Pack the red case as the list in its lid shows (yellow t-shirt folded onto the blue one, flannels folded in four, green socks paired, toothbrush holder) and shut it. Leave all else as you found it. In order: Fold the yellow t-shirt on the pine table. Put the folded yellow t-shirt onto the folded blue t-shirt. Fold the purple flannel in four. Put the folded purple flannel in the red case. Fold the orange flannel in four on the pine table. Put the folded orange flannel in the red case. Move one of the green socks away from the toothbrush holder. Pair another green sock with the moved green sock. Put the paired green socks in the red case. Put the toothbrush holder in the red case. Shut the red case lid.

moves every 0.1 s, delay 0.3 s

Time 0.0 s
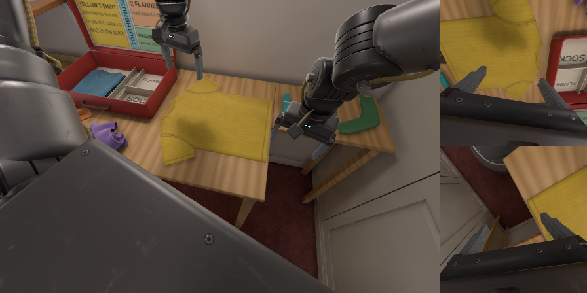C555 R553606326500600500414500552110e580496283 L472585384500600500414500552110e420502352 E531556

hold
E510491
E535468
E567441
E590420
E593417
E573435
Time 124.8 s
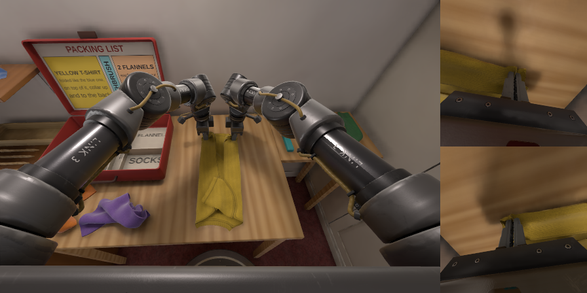C551 R516657390495600500504500400004e540567333 L484657390506600500496500600003e457562335 E500552

L500503500
hold
R500503499 L500504500
hold
hold
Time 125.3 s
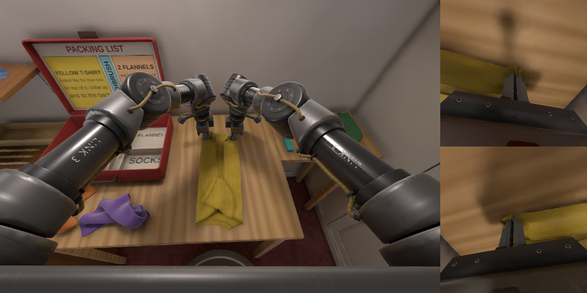C551 R516657390495600500504500400004e540567333 L484657390506600500496500600003e457562335 E500552

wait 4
R500501499 L500502499
R500499499500500500500 L500500499
R501496499 L500496499
R501492499 L500492499501500500500e494495502
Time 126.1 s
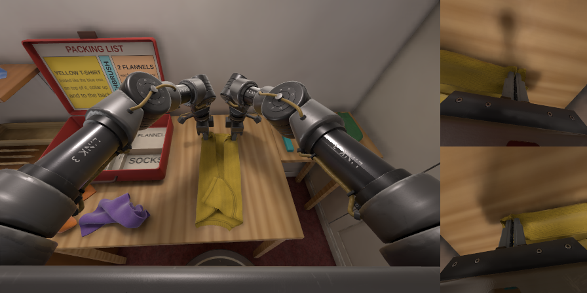C551 R516657390495600500504500400004e540567333 L484657390506600500496500600003e457562335 E500552

R500489498500500500495 L499489498e491494503
R499488498501500500500 L499489497e492494502
R500488498 L499489498
R501489497 L501490498
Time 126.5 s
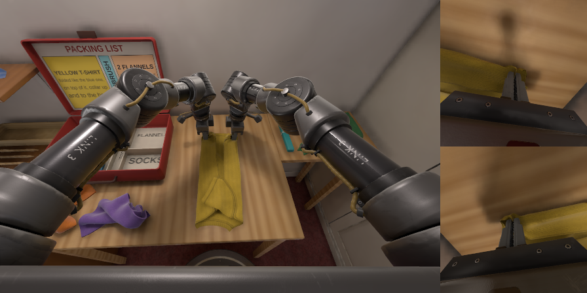C551 R516655389495600500504500400004e543563334 L484655389506600501496499600003e454560335 E500552

R500489497 L501489497501500500500
R500489496501500501500 L499489495
R499488495 L499488494
R500487494 L500487494501500499500
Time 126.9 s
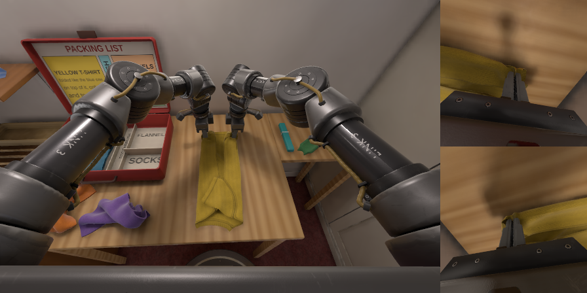C551 R516650388495600501504501400003e548558335 L484650388506600501496499600003e451556336 E500552

R500486492 L501485493
R500484492501500500500 L500485491
R499483489502500501500 L500483489501500500500
R501483487 L500483487
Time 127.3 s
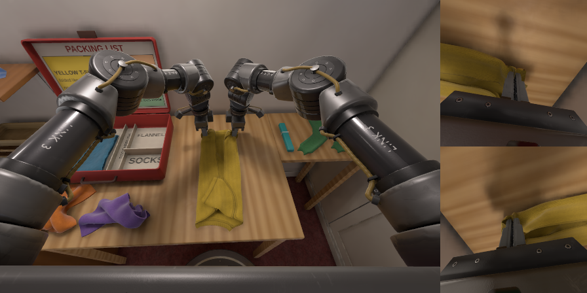C551 R516645386495600502504502400003e554553337 L484645386506600503496497600003e445551337 E500552

R501482486 L500482485501500500500
R500483484501500500500 L500483483501500500500
R499483482 L500483482501500499500
R500484481501500501500 L500484480501500499500
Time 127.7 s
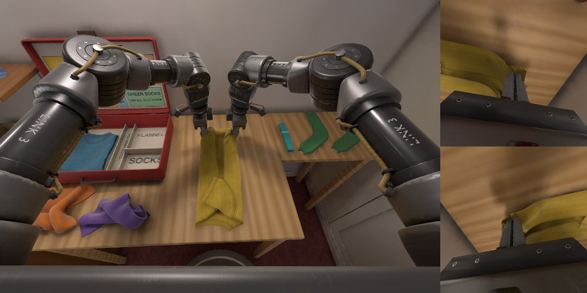C551 R516638381494600504504505400003e562547337 L484638381506600505496496600003e438544337 E500552

R500484479501500501500 L500484478502500500500
R501485476501500501500 L501485475e486484497
R501485474501500500500 L501485473501500500500e486482496
R500486475501500500500e512485497 L501486473501500499500
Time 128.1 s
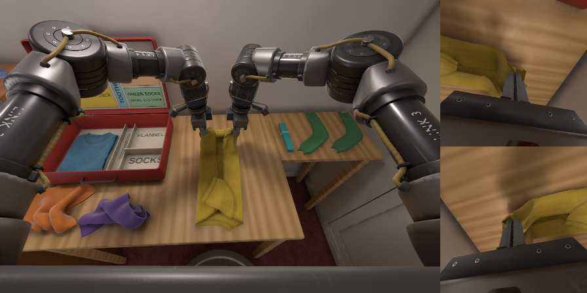C551 R516631374493600506504507400003e570543337 L484631374507599507496493600003e431539336 E500552

R500492483501500500500e507486497 L500491482
R500497493e502494499
hold
hold
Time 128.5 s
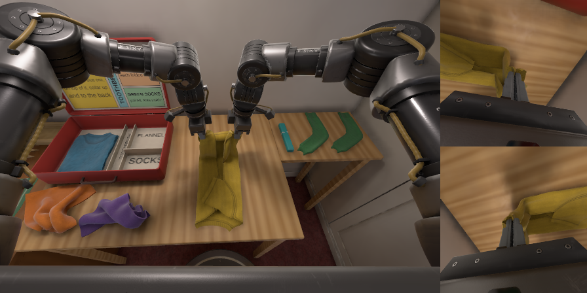C551 R516625364493599508504509400003e575537336 L484625363508599510496491599003e426533335 E500552

hold
hold
R499499499
L500500499
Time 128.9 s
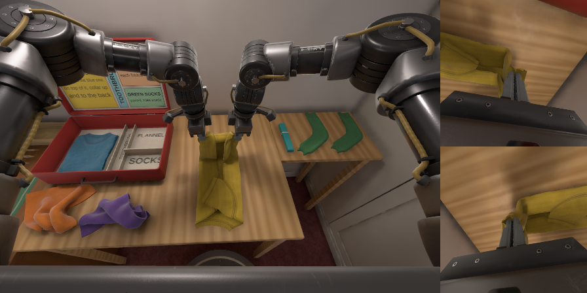C551 R516625363493599508504509400003e575538336 L484625362508599509495491600003e426533334 E500552

L500500499
hold
hold
R500495487501500500500 L500495487501500500500
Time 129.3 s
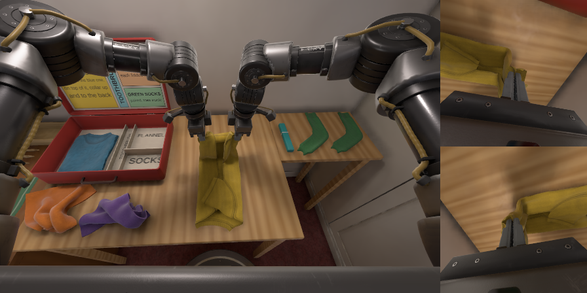C551 R516625363493599508504509400003e575538336 L484625362508599509495491600003e426533335 E500552

R501491476502500501500 L500491475502500500500
R501489470e510487496 L501489470
R501490470501500501500e505481495 L501490470502500500500
R500494471501501500500e502483496 L500494471502500500500
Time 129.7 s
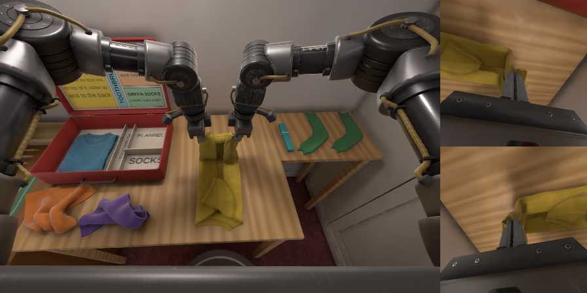C551 R516623358492599510504510401003e578536335 L484623357508599510495490599003e424532334 E500552

R500497473501501500500 L500497472
R500499473501500500500 L500499473501500500500
R501500474501500501500 L500501473
R501502474502500501500 L501502473501501500500
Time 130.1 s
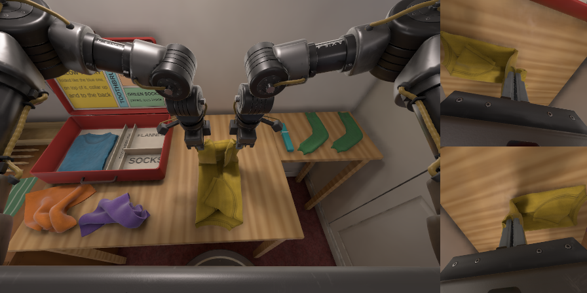C551 R517620346492599512503513401003e579530334 L485620345508599513495487599003e423529333 E500552

R500504474 L501504473501501500500
R500505475501500500500 L501505475501500499500
R500506476501500500500 L500506475501500499500
R500506478 L500506476501500500500
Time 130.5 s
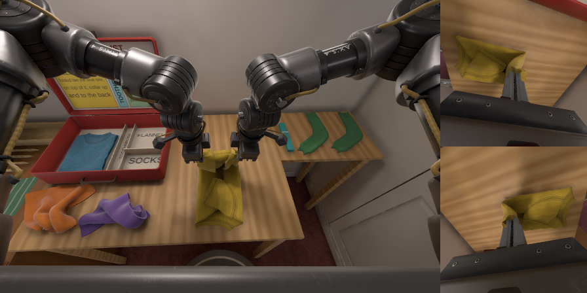C551 R517621335490598515503515401003e579530334 L485621334508598515496485599003e424529334 E500552

R500507478501500500500 L500506477501500500500e515500501
R500508479 L501507478501500500500e517500501
R500509479502500501500 L501509479501500500500
R500511480e483503501 L500512480501500500500
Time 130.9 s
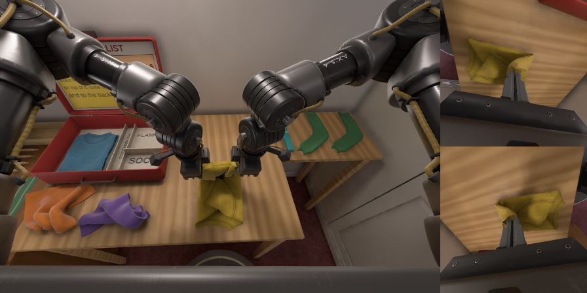C551 R517624326490598516503516401003e575531335 L485624324509598517496483598003e429530334 E500552

R500513481e479499501 L500513480501500500500e522502500
R500514482501500500500e477498500 L500515481502500500500e528498500
R501515483502500500500e477504501 L500515483e527503500
R500515485502500501500e480511502 L500516485501500500500e521511501
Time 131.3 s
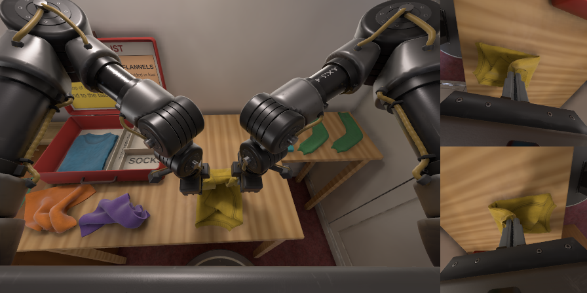C551 R517628317489598518502518402003e568533335 L485628315509598519496482598003e437531335 E500552

R500515489e484514501 L500515488501500500500
R500515491501500500500 L500515491501500499500
R500515493 L500515493501500499500
R499515493501500500500 L499514494502500500500
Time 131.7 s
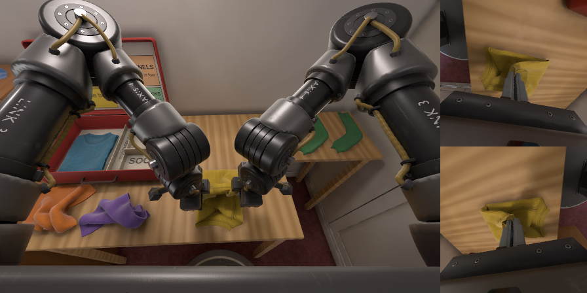C551 R517635311489597520502521402003e560536336 L485635309509597521495479598003e447535335 E500552

R499515494502500501500 L499515494
R500515495 L500515494501500500500
R500515496 L500515495501500500500
R500515496501500500500 L500515496
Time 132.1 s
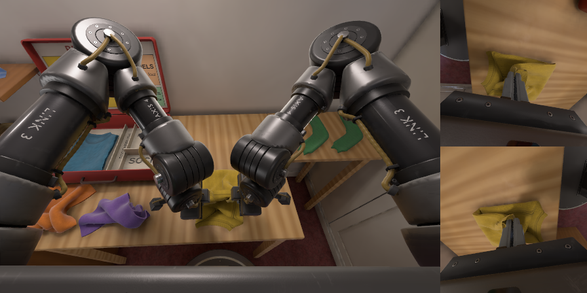C551 R517641308488597522502522403003e555543336 L485641307510597523495477597003e453541335 E500552

R500515496502500500500 L500515497502500499500
R500515497 L499515498
R500515499501500500500 L499514498501500500500
R500510500 L500510499
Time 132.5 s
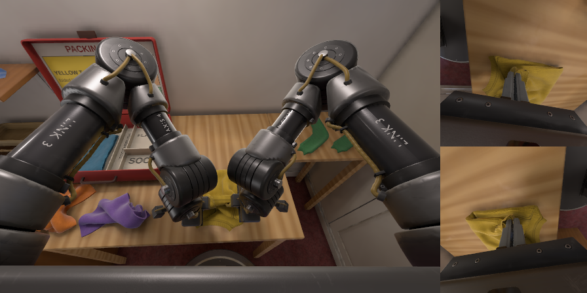C551 R517647307488596524502524403003e551550336 L485647305510596525495476597003e456549335 E500552

hold
hold
hold
R502500500 L499501500
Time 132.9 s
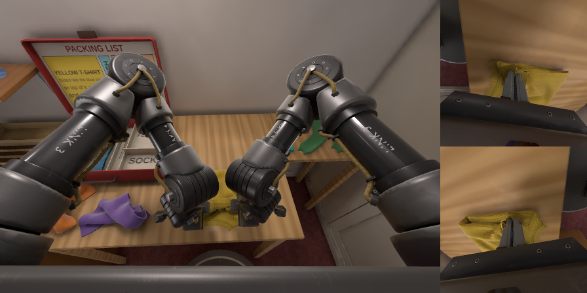C551 R517652306488596524502525403003e551555336 L485651304510596525495475597003e457554335 E500552

R505502500 L499502500
R507502500 L499502500
R506501500 L499501499
R504501500 L499501499
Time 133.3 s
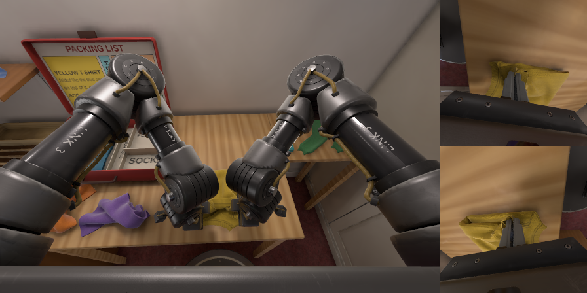C551 R518652306488596524502525403003e552555336 L485652304510596525495475597003e457554335 E500552

R502501500500500500510 L499501500500500500510
R502500502498500500500 L499500502497500500500
R501499504495500499518 L499498504494500500518
R500498507493500498500 L500497507493500501500
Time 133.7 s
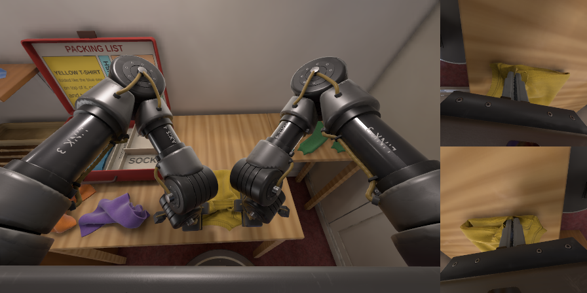C551 R519652307488596524502525403007e554556337 L484652304510596525495475597007e456555335 E500552

R499497508492500499506 L500497508493500501507
R499496508493500500500 L500497508493500500500
R499496508494500500507 L501497508494500500506
R497496508495499499500 L501496508495500500500
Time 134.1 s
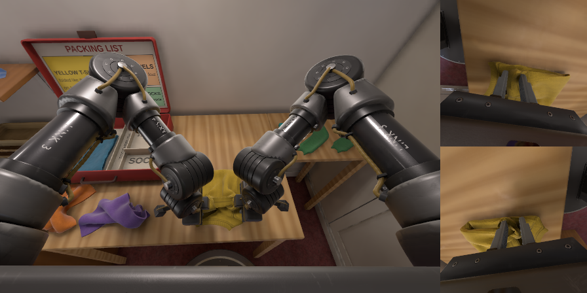C551 R520652309489598516503516401031e564555337 L484651307509598517496484599032e445553337 E500552

R497496508495499499506 L502496509495501500506
R497496507495500500500 L502496509495500500500
R497496507495500500506 L503497508495500500506
R497497506496500500500 L503497506495500500500
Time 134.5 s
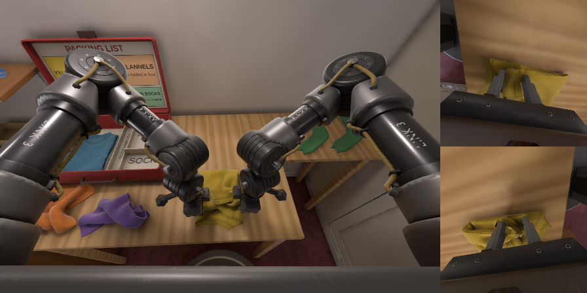C551 R519650312490599508504508400044e570553337 L485650310509599508496492600044e436552337 E500552

R497498504496500499500 L502498504495500500500
R497501502497500499500 L501500503
R497504502 L501503502499500501500
R498506501 L502506501
